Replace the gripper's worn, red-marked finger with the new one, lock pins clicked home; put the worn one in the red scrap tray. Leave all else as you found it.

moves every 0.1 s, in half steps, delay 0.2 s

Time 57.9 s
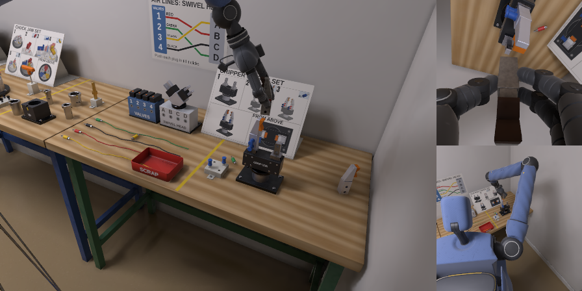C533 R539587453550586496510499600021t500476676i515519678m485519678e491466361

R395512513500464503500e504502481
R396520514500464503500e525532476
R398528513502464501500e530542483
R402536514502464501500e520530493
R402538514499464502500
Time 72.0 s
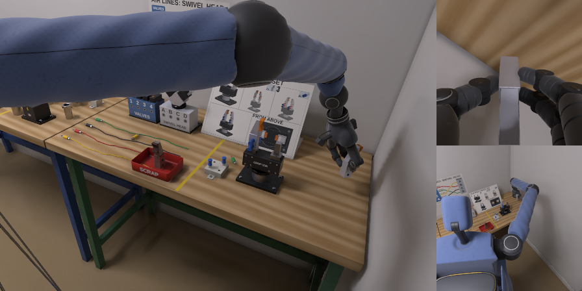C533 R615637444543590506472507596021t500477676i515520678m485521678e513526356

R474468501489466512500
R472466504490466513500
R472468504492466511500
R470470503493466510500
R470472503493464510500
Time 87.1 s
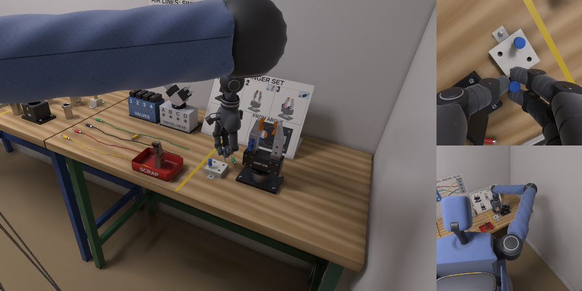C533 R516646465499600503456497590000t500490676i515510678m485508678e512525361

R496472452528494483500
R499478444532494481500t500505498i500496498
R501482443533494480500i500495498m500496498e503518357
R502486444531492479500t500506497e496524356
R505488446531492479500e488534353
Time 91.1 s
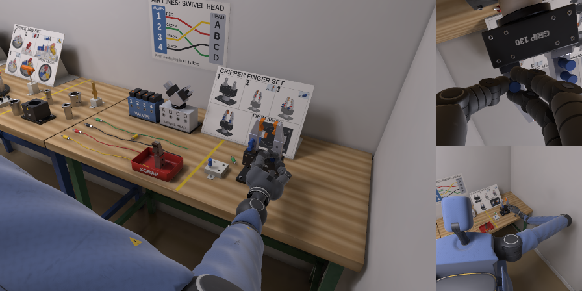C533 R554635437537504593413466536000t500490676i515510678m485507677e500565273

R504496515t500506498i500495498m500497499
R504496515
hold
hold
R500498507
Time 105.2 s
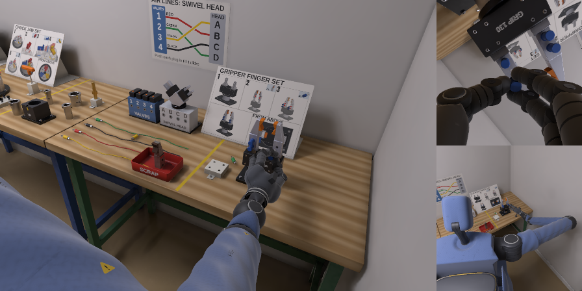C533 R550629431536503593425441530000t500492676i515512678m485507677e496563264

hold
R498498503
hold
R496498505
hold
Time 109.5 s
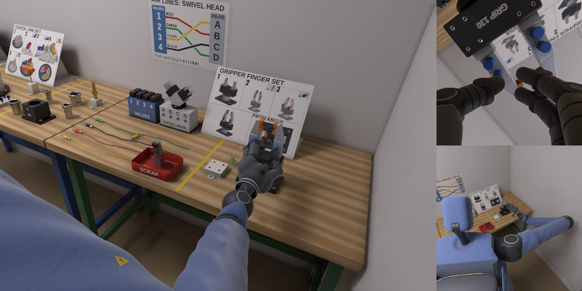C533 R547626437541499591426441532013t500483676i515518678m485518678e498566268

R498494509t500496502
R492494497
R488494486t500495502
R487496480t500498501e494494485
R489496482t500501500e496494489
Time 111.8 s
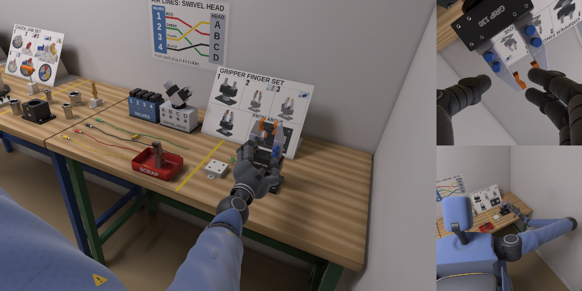C533 R543624428541498591426441532051t500462677i515536678m485536678e494563260

R475456456e471470453
R481468468
R487480480
R493490492
R497494498
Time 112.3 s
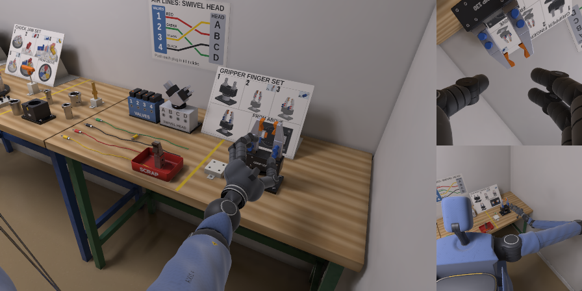C533 R537614415541499591426441532055t500461677i515538678m485538678e486556246

hold
hold
hold
hold
hold
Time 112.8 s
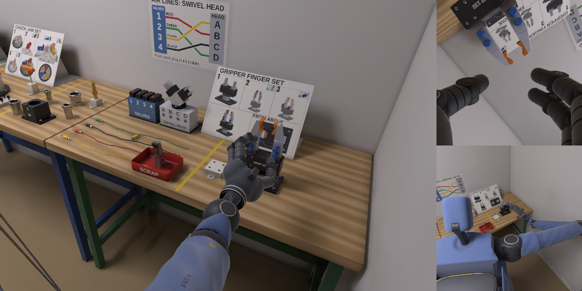C533 R536613414540498592426441532055t500461677i515538678m485538678e485555245

hold
hold
hold
hold
hold
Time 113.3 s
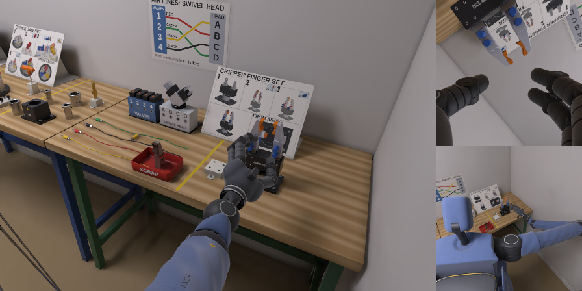C533 R536613414540498592426441532055t500461677i515538678m485538678e485556245

done
